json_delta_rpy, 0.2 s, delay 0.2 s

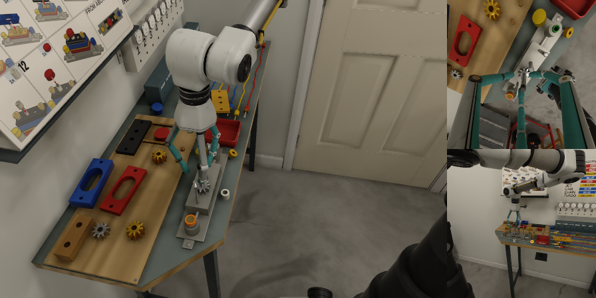R 489 -147 96, 4 8 -100, -100 0 -4, 39, tips 0 -25 200, 22 14 199, -23 13 200. Base. Camera 314 303 663, 17 -67 -72, -98 -21 -3

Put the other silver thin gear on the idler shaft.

{"arm": {"position": {"x": 35.9, "y": 23.7, "z": 4.2}, "rotation": {"roll": 4.6, "pitch": 0.6, "yaw": -12.4}}}
